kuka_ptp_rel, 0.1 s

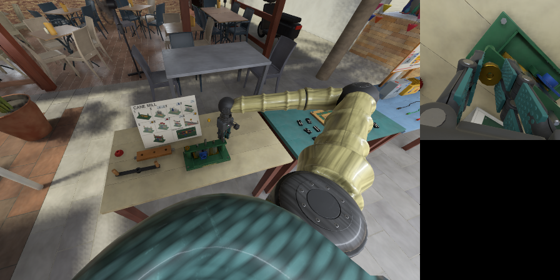R joints 86 79 75 123 79 75 -142, 553 -427 168, 0 -1 -100, -12 99 -1, 27. Torso joints 800. Base. Head -33 51. Camera 114 -43 843, 53 -34 -78, -54 -84 0

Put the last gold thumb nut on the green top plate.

PTP_REL {A1 -0.10, A2 -0.09, A3 -0.11, A4 -0.09, A5 -0.12, A6 -0.17, A7 0.04}
GRIP(0.0)
